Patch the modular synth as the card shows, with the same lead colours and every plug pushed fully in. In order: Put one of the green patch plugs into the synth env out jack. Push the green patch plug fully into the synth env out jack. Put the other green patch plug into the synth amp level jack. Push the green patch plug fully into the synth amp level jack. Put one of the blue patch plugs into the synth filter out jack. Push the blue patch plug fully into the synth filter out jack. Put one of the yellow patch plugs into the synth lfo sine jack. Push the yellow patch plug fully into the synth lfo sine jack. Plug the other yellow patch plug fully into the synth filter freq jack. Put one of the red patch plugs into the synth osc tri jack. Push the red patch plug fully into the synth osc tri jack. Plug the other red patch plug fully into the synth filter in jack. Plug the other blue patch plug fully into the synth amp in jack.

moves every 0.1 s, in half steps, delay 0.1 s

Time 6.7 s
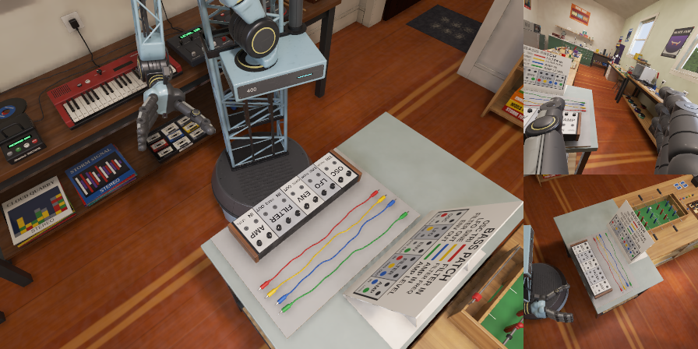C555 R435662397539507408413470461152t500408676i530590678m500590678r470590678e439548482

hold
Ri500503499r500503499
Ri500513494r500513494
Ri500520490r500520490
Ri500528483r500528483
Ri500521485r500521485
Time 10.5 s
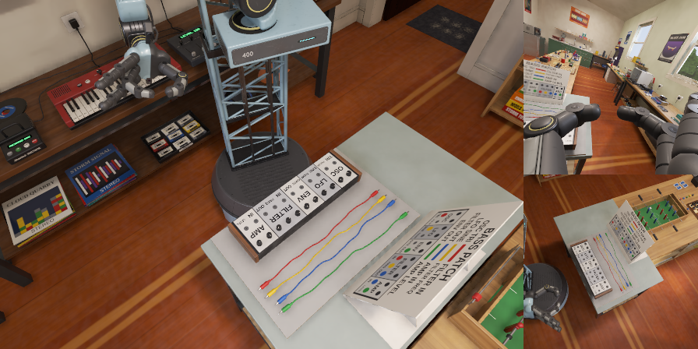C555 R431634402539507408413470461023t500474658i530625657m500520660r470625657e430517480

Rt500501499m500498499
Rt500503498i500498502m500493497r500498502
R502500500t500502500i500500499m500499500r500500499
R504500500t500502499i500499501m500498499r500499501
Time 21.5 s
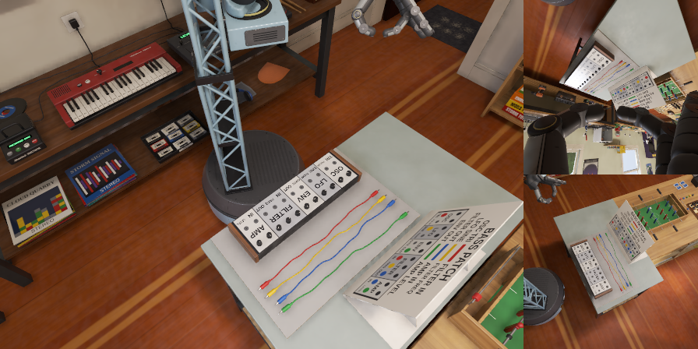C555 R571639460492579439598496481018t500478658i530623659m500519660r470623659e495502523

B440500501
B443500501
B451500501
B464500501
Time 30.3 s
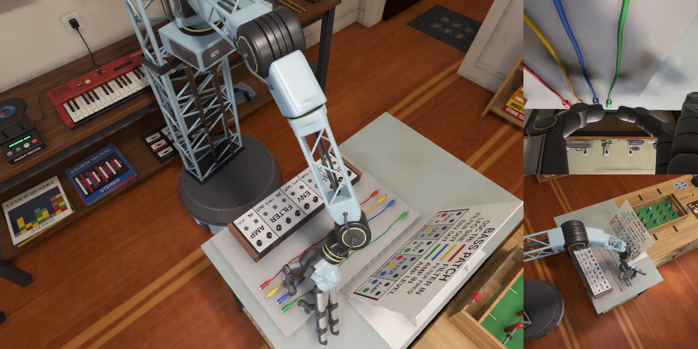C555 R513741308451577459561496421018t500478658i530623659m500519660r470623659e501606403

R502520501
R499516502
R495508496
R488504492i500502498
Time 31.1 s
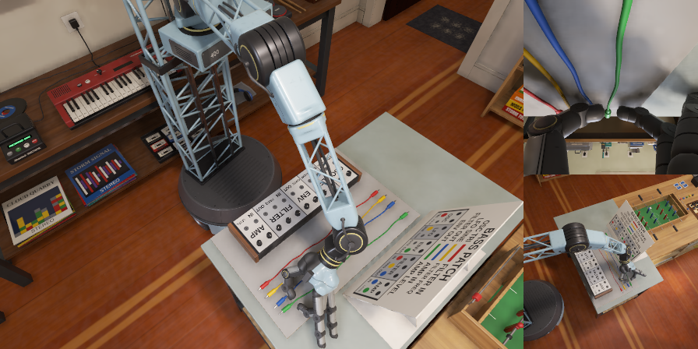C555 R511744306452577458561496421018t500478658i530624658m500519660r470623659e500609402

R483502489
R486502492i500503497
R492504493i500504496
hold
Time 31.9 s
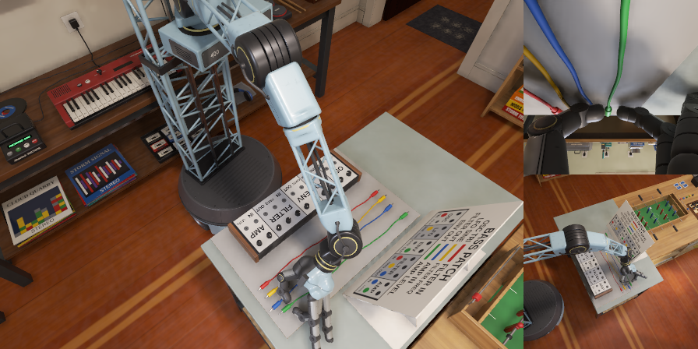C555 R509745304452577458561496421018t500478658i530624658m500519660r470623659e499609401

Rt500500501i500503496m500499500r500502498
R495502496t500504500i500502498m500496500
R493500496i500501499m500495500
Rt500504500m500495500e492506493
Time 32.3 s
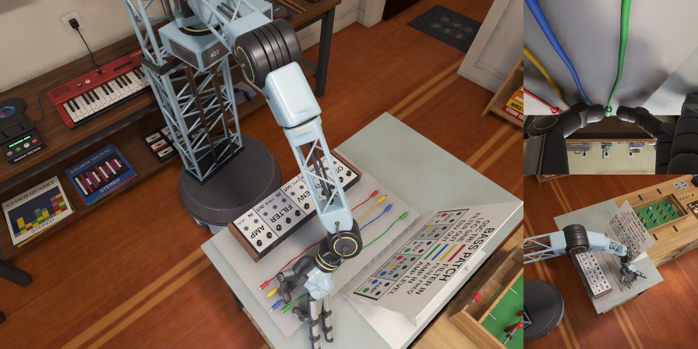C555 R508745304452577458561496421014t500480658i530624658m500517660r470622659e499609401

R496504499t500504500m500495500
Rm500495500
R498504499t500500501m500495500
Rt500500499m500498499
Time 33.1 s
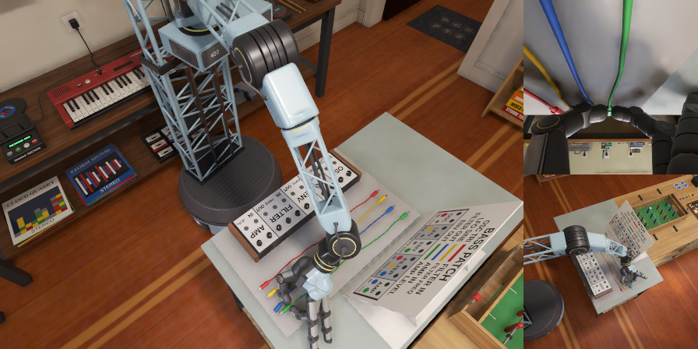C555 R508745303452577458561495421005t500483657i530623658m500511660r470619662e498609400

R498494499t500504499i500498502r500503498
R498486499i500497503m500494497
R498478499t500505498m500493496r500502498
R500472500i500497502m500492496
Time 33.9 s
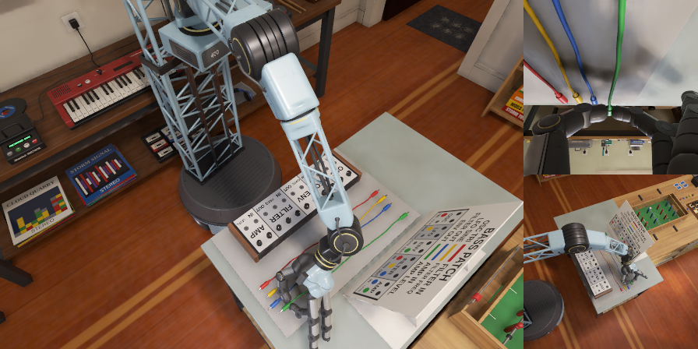C555 R508737303451577458561496421004t500483658i530616664m500511660r470615665e497602401

R500486500t500508496i500493505m500488493r500492505
R500492500i500494504m500487493r500492505
Rt500509495m500486492r500492505
Ri500496502r500492504
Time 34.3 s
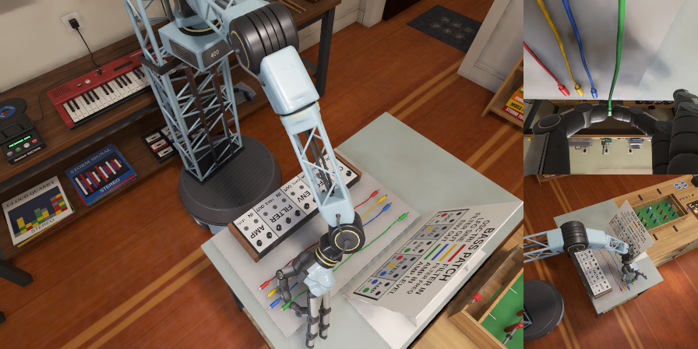C555 R508734303451577458561496421004t500484658i530607670m500511660r470605671e497600402

hold
Ri500496502r500495502
R501472502503494505500i500495503r500496502
R507434506507486512500e497452511
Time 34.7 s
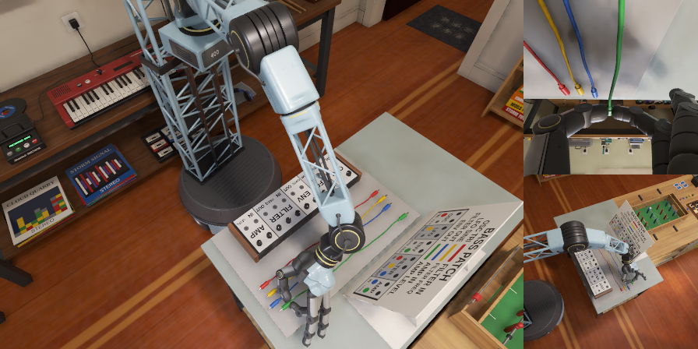C555 R508734303451577458562496421004t500484658i530603673m500511660r470598675e497599402

R511400512509478517500t500510494i500496502m500484490e497428518
R514390517513474520500t500512493i500498500m500481488e497420524
R518388518515472521500m500480488e496418528
R519386520515474521500t500513493i500499500m500479487r500501499e495422530
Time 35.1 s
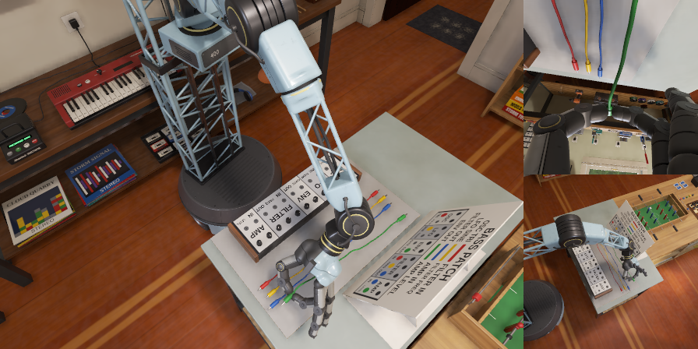C555 R510714306449574456573510432004t500484658i530598675m500511660r470595676e496583407

R518386522515476521500t500513492i500501500m500479486r500503498e495426532
R520388523515476521500i500502499m500478485r500504498e495430532
R526392526517476522500t500514491r500504498e494434534
R529392529517476520500m500477484e494438534
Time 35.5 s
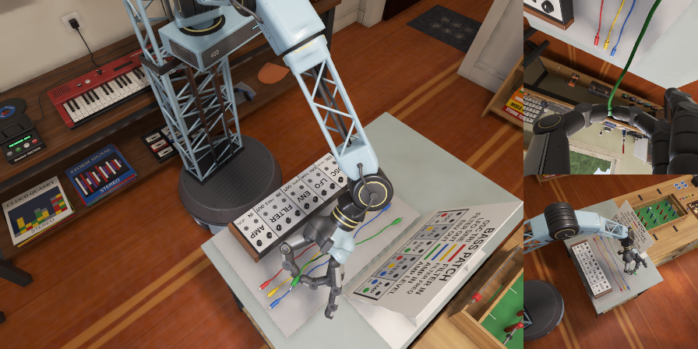C555 R514691310447571453581527449004t500484658i530599674m500511661r470598674e495568414

R534394533517476520500t500515491m500476484e496442534
R538396534517476520500
R539398537517478520500t500516490m500475482
R540400539517478520500i500499501m500474481r500499501
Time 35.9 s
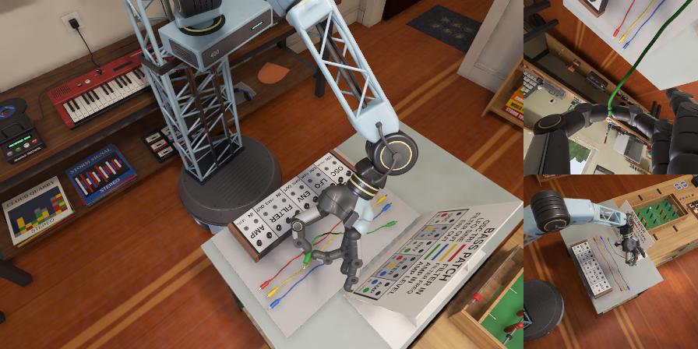C555 R521669317446569452584544468004t500484659i530600674m500511661r470600674e494555421

R540400541519476520500
R540400541521474521500t500517489i500498501m500473480r500498501e494458534
R540404541521474521500e493462531
R536408540521474521500t500518488i500497501m500472479r500497501
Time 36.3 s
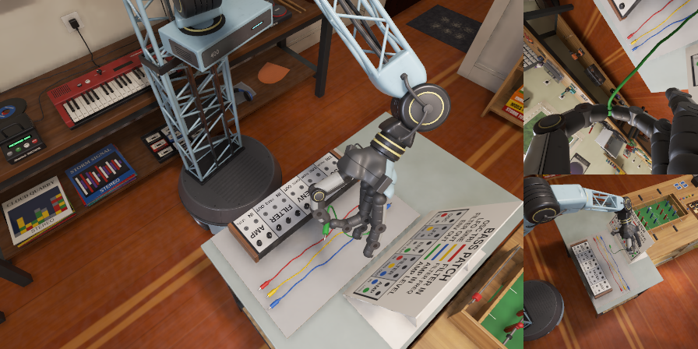C555 R529649326445568452581558490004t500484659i530598675m500511661r470598675e493546429

R530414540521474521500
R525418541521474521500
R517422543520476523500i500498501r500498501
R510420549520476523500
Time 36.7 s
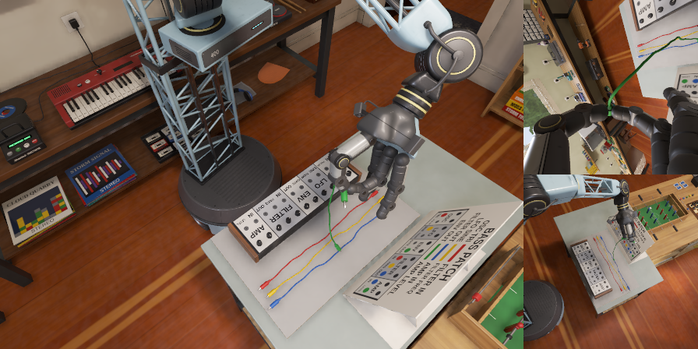C555 R535631334444567451571569514004t500484658i530596675m500511661r470596675e492539436

R504422556520474523500
R498422562521474521500e473454542
R491428566521476521500e468454543
R484436568521476521500e468454545
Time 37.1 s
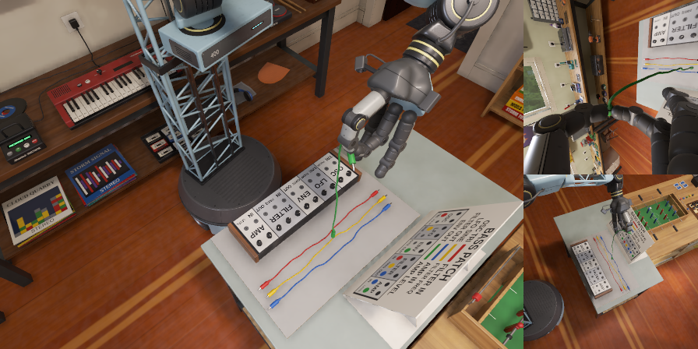C555 R536616346443566450555575537004t500484658i530595676m500511661r470595676e487529445

R479446569521476521500e467454549
R473454571523476521500e465458548
R465468569523476521500e463460547
R459482567523476521500e461462547
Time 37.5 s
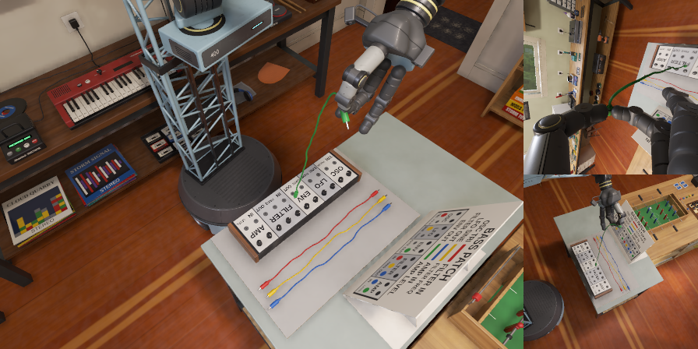C555 R531605360443565450535575557004t500484658i530595676m500511661r470595676e479520456

R449494574523476520500e455460551
R437504584524478518500
R429508590523480515500
R429510591521480513500
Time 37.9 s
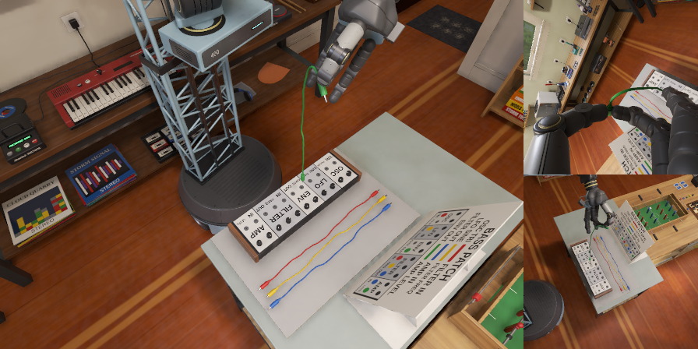C555 R520604376442565450513568572004t500484659i530595676m500511661r470595676e470511468

R429512591521482513500
R427514591519484512500
R427518591520484510500
R427520591522482511500
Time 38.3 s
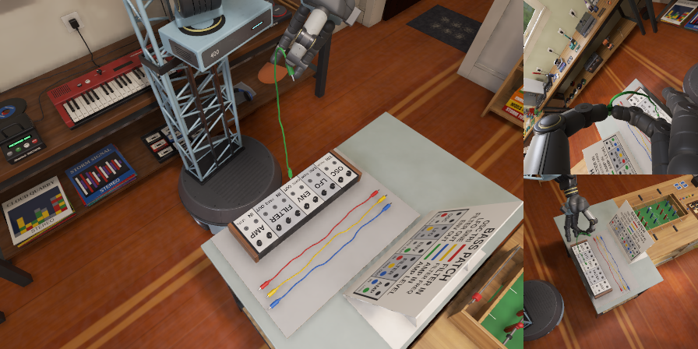C555 R506607395444566450497558581004t500484659i530595676m500511661r470595676e459504486

R430524588523480513500
R433528584523478513500
R448536568525476514500
R467540547525474516500
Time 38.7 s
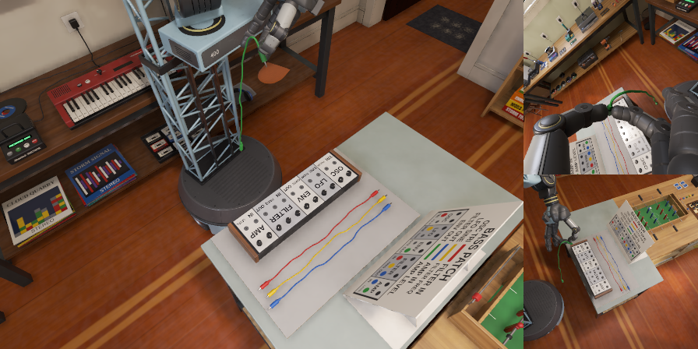C555 R493612413445568452479544587004t500484659i530595676m500511661r470595676e452501503

R487556521524474518500
R503572505521472519500
R508588500518470518500
R511596499516468517500
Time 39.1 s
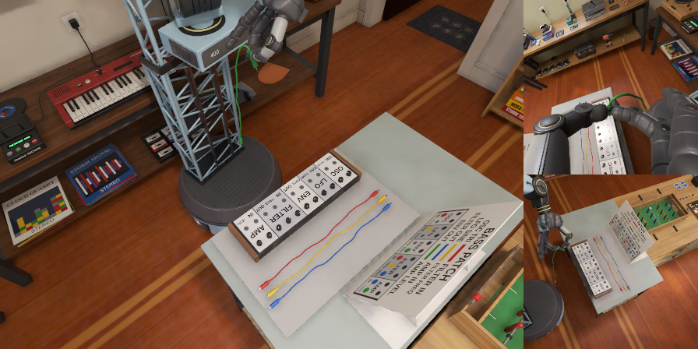C555 R490625417446569452457526586004t500484659i530595676m500511661r470595676e455502495

R511606499516468517500e545522407
R514612496514468515500e551530398
R514614494511468514500e559538394
R514612494509470513500
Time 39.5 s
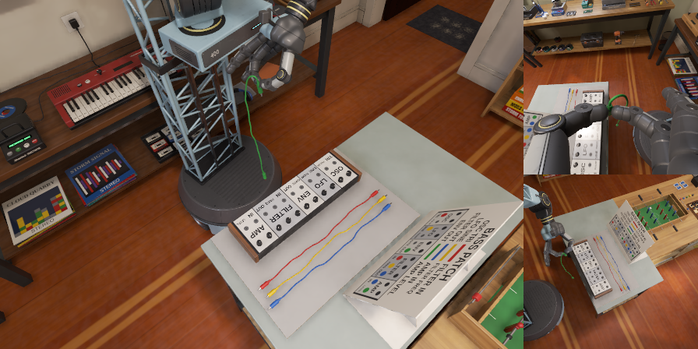C555 R493647416449568447436512576004t500484659i530595676m500511661r470595676e466508475

R523606486507470512500
R533600474503468509500
R543590461500468508500
R552582451498466508500
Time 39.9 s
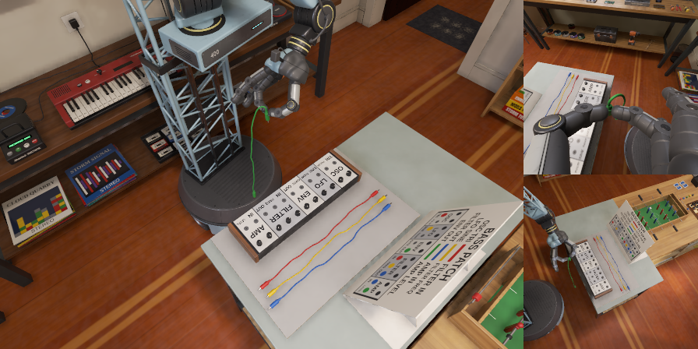C555 R499668412455565439421503561004t500484659i530595676m500511661r470595676e481521455

R560576441498468508500e560574424
R558576438496470507500e557576427
R551582442494478505500e556582431
R540592451496486501500e557588436
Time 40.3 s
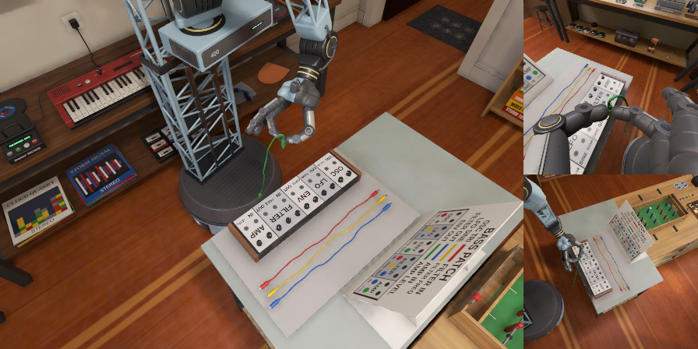C555 R510685400465562429410498543004t500484659i530595676m500511661r470595676e494537440

R528600460498492499500e552592438
R516602467e547594441
R506594479e540588449
R503582489e534576462
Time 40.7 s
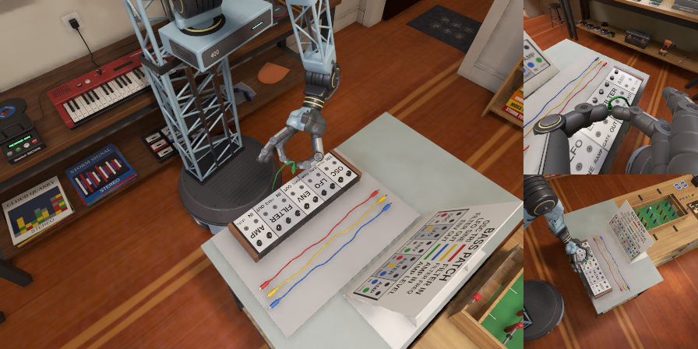C555 R515705392468561427408497539004t500484659i530595676m500511661r470595676e504556427

R502564494e526560474
R501548498e520546483
R501532498e512530487
R500522500t500515491i500498501m500476483r500498501
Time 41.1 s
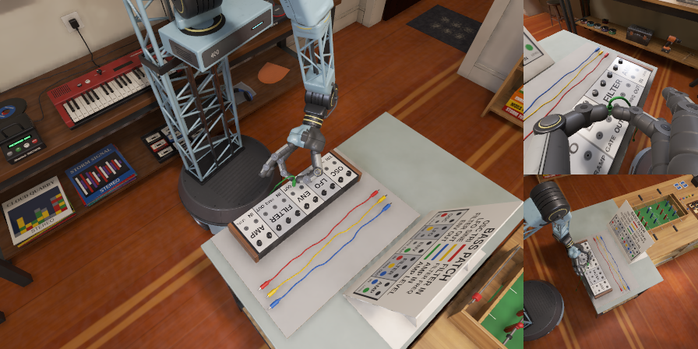C555 R515718391468560427408498539004t500484659i530595676m500511661r470595676e509566423

R500514500t500511493i500495502m500480487r500494502
Rt500508495m500485490r500496502
Ri500499500r500499500
Ri500502499r500502499
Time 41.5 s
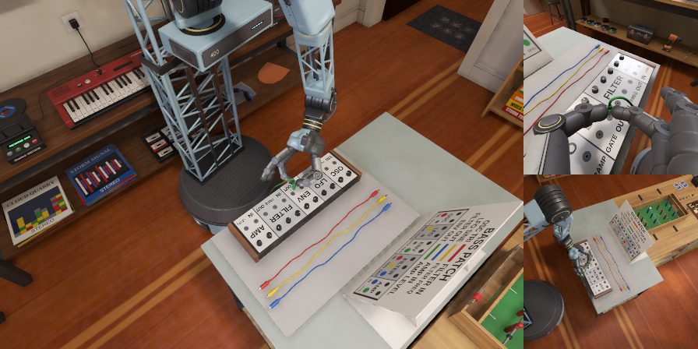C555 R516720391468561427408498538004t500484659i530590678m500511661r470591678e509568423

hold
Ri500503499r500503499
hold
hold
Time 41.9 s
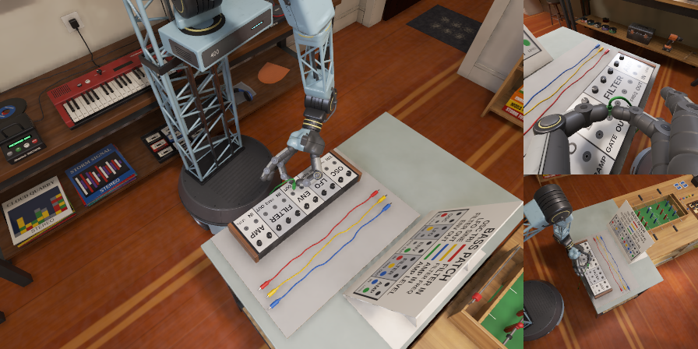C555 R516720391468561427408498538004t500484659i530593677m500511661r470593677e509568423

hold
hold
hold
hold
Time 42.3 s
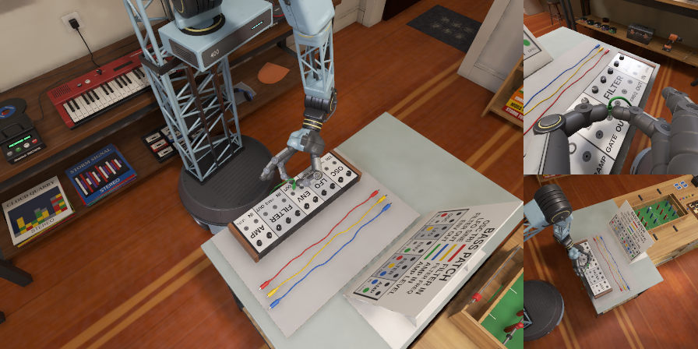C555 R516720391468561427408498538004t500484659i530594677m500511661r470594676e509568423

hold
hold
hold
hold
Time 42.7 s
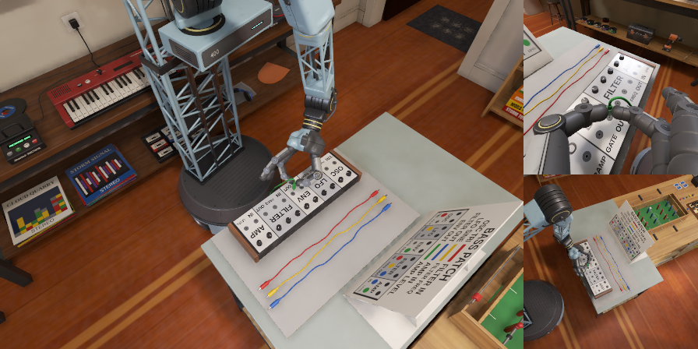C555 R516720391468561427408498538004t500484659i530594677m500511661r470594676e509568423

hold
hold
hold
hold
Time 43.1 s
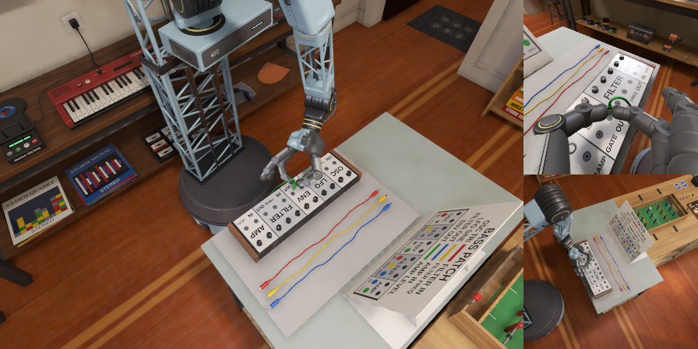C555 R516720391468561427408498538004t500484659i530594677m500511661r470594676e509568423

hold
R498510501499502502500
R498522501499504502500
R499524502
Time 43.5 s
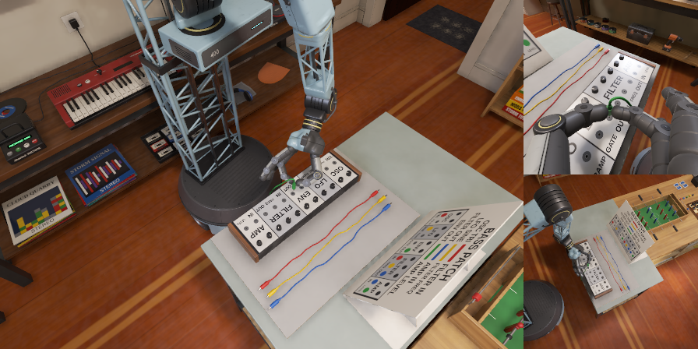C555 R515722391467560427408498539004t500484659i530594677m500511661r470594676e511570422

R500518500
R498512499
R498510499
R500506500
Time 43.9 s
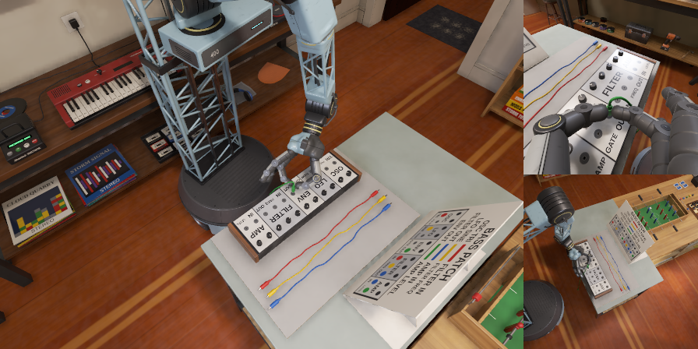C555 R515725391467560427408497540004t500484659i530594677m500511661r470594676e512573421

R500504500
hold
hold
hold
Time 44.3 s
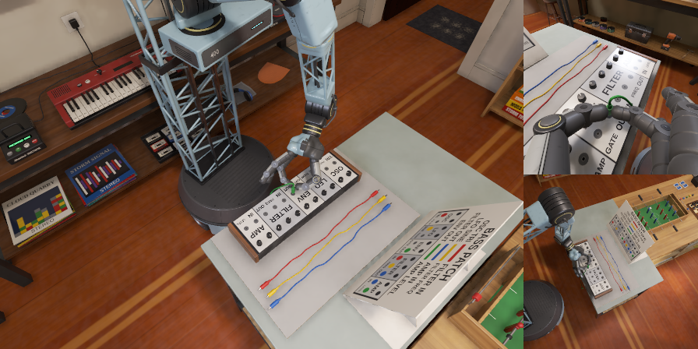C555 R515726391467560427408497540004t500484659i530594677m500511661r470594676e512574421

hold
hold
hold
hold
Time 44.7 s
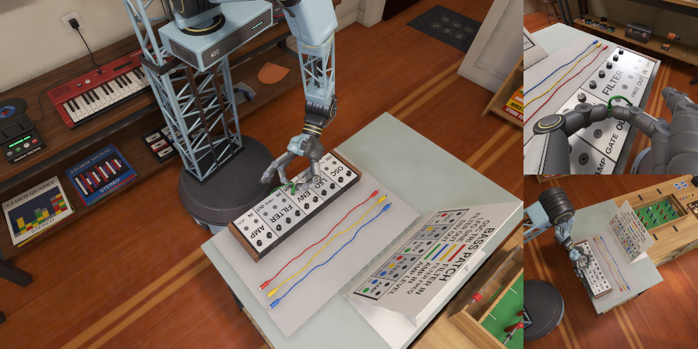C555 R515726391467560427408498540004t500484659i530594677m500511661r470594676e512574421

hold
hold
hold
hold
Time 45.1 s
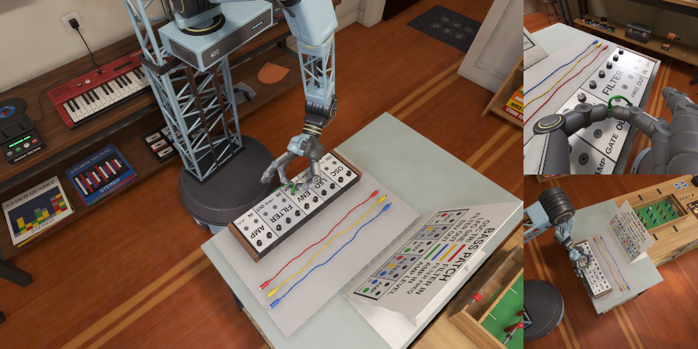C555 R515726391467560427408498540004t500484659i530594677m500511661r470594676e512574421

hold
hold
hold
hold
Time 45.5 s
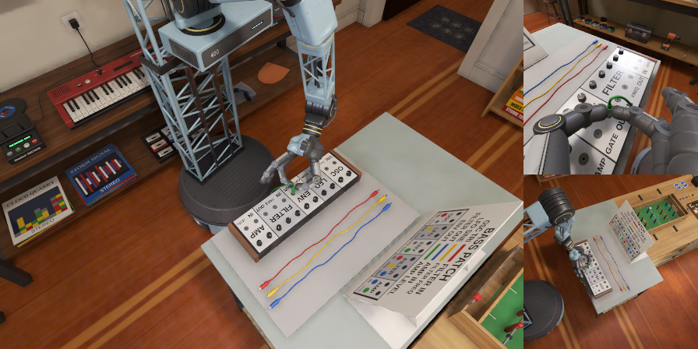C555 R515726391467560427408498540004t500484659i530594677m500511661r470594676e512574421

hold
hold
hold
hold
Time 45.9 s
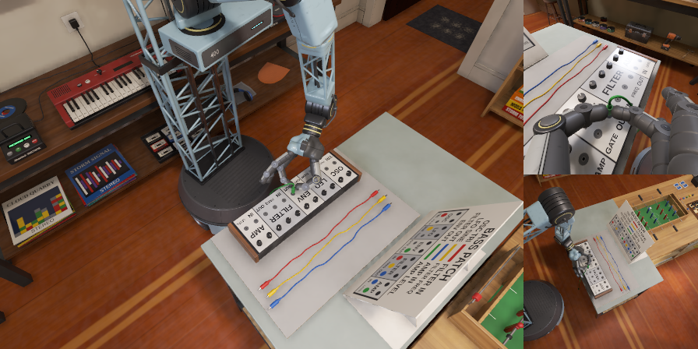C555 R515726391467560427408498540004t500484659i530594677m500511661r470594676e512574421

hold
hold
hold
hold
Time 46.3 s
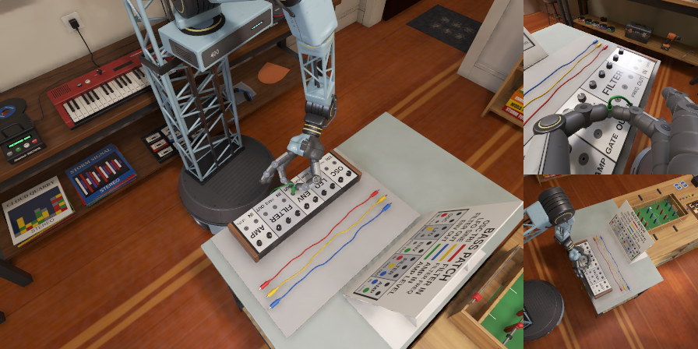C555 R515726391467560427408498540004t500484659i530594677m500511661r470594676e512574421

hold
hold
hold
hold
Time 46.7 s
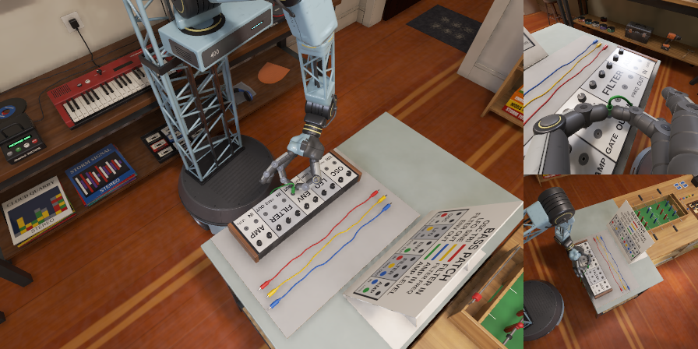C555 R515726391467560427408498540004t500484659i530594677m500511661r470594676e512574421

hold
hold
hold
hold
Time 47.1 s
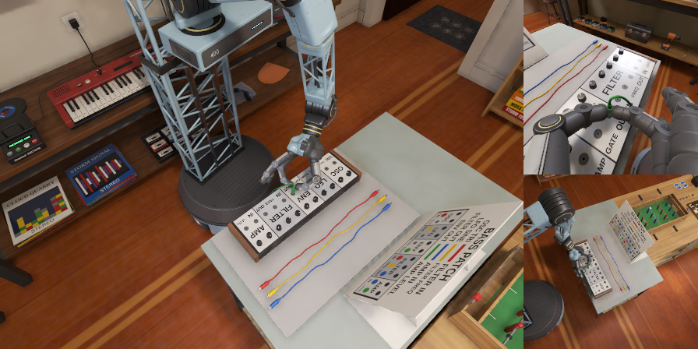C555 R515726391467560427408498540004t500484659i530594677m500511661r470594676e512574421

hold
hold
hold
hold
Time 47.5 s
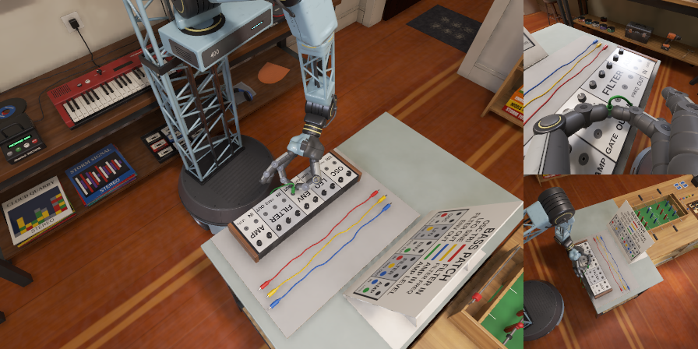C555 R515726391467560427408498540004t500484659i530594677m500511661r470594676e512574421

hold
hold
hold
R500502500
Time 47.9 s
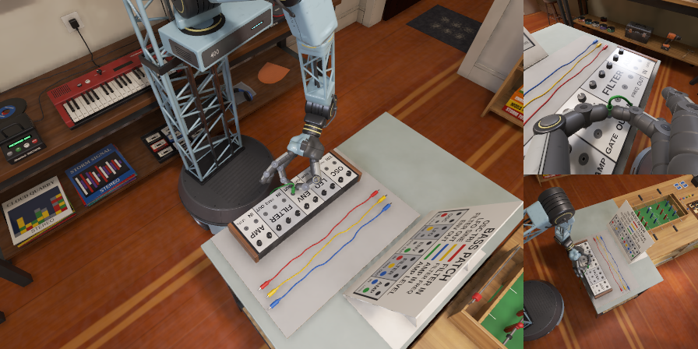C555 R515726391467560427408498540004t500484659i530594677m500511661r470594676e512574421

R500506500
R499508502
Rt500511494m500483489
R500506500t500513492m500480487
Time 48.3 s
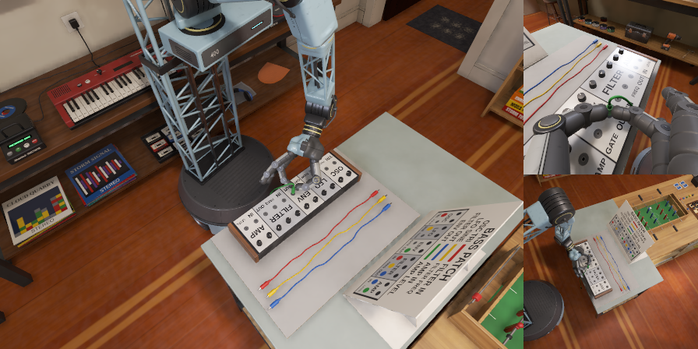C555 R515727391467560427408498540004t500484659i530594677m500511661r470594676e513574421

Rt500514491m500478485
R500504500t500516490m500475483
Rt500518488m500473480
Rm500472479
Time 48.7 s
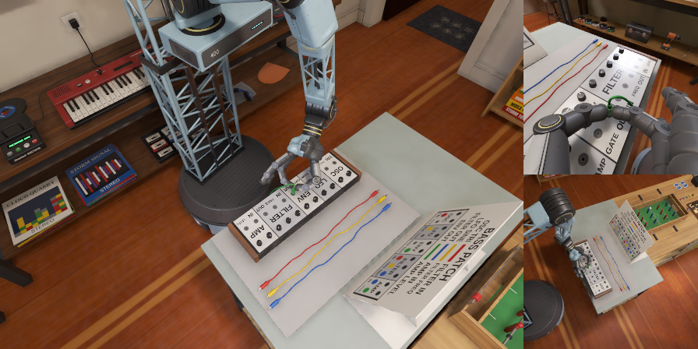C555 R515727391467560427408498540004t500484659i530594677m500511661r470594676e513575421

Rt500515490i500499500m500476483r500499501
Rt500512493i500495502m500481488r500495502
Rt500511493i500497501m500483489r500497501
Rt500509494i500499500m500486491r500499500
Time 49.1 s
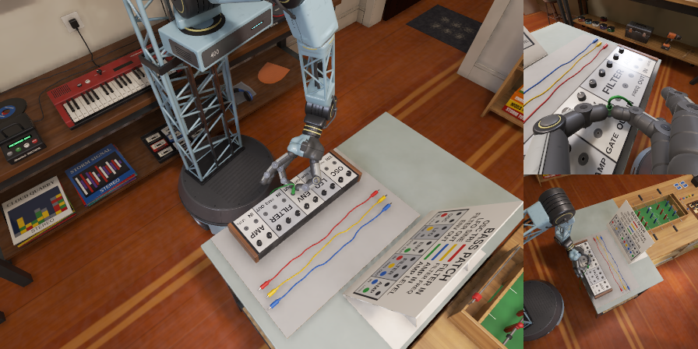C555 R515727391467560427408498540004t500484659i530592677m500511661r470592678e513575421

Rt500511493i500502499m500483489r500502499
Rt500513492i500503499m500480487r500503499
Rt500514491m500478485
Rt500513492m500480487
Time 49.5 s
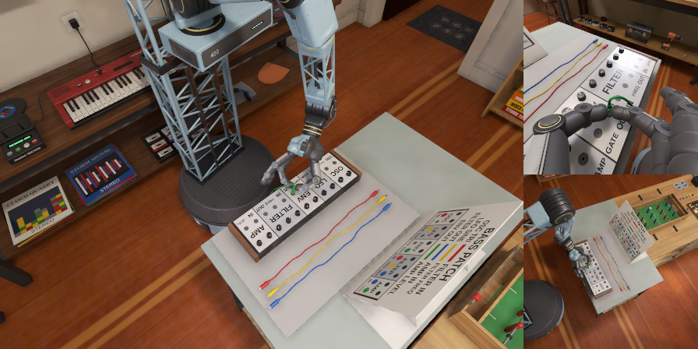C555 R515727391467560427408498540004t500484659i530593677m500511661r470593677e513575421

Rt500505497i500499500m500492496r500499500
Rt500499500m500500501
Rm500501500
Rt500498500
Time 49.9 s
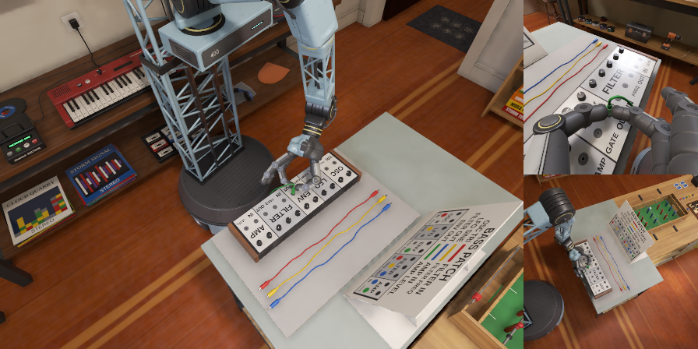C555 R515727391467560427408498540004t500483659i530592677m500511661r470593677e513575421

Rm500502499
Rt500497500i500502499m500504500r500502499
R500500500t500495500i500510495m500507500r500510495
Rt500497500i500520490r500517491e493502494
